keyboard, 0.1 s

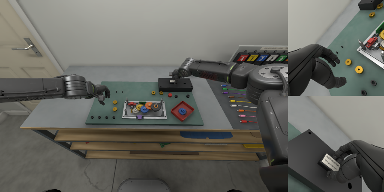R 205 488 557, 0 100 1, 0 -1 100, 24, tips 13 21 104, 20 58 105, 5 58 105, -8 33 50, -18 33 45. L -196 431 352, 0 100 0, -19 0 -98, 34, tips 13 -16 104, 20 -62 106, 5 -63 105, -9 -34 56, -18 -33 50. Base. Head 0 49. Camera 558, 0 75 66, 100 0 0

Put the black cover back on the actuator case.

R> r11 x15 L> x1
